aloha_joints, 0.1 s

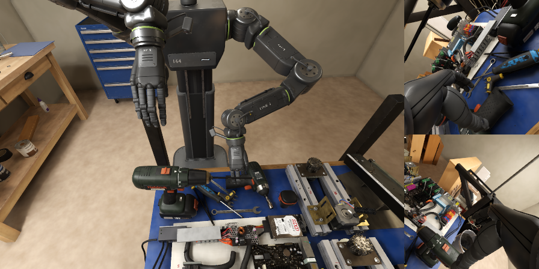R joints 131 24 -115 94 -87 67 -111, 566 -57 451, 0 0 -100, 100 0 0, 81, tips 13 -10 103, 18 89 104, 3 90 105, -11 90 102, -24 88 86. L joints 65 40 -92 107 31 -75 69, 509 140 98, -6 19 -98, -99 9 7, 63, tips 13 -1 105, 20 -77 105, 5 -77 105, -8 -34 56, -18 -33 50. Torso joints 801. Camera 906 22 699, -71 0 -71, 4 100 -4
[1.130, 0.697, -1.609, 1.868, 0.534, -1.305, 1.211, 0.78, 0.013, -0.001, 0.105, 0.020, -0.077, 0.105, 0.005, -0.077, 0.105, -0.008, -0.034, 0.056, -0.018, -0.033, 0.050, 2.291, 0.414, -2.003, 1.637, -1.526, 1.167, -1.943, 1.00, 0.013, -0.010, 0.103, 0.018, 0.089, 0.104, 0.003, 0.090, 0.105, -0.011, 0.090, 0.102, -0.024, 0.088, 0.086, 0.801]

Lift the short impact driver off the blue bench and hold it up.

[1.064, 0.688, -1.631, 1.806, 0.460, -1.238, 1.236, 0.78, 0.013, -0.001, 0.105, 0.020, -0.077, 0.105, 0.005, -0.077, 0.105, -0.008, -0.034, 0.056, -0.018, -0.033, 0.050, 2.291, 0.414, -2.003, 1.636, -1.526, 1.167, -1.943, 1.00, 0.013, -0.010, 0.103, 0.018, 0.089, 0.104, 0.003, 0.090, 0.105, -0.011, 0.090, 0.102, -0.024, 0.088, 0.086, 0.801]
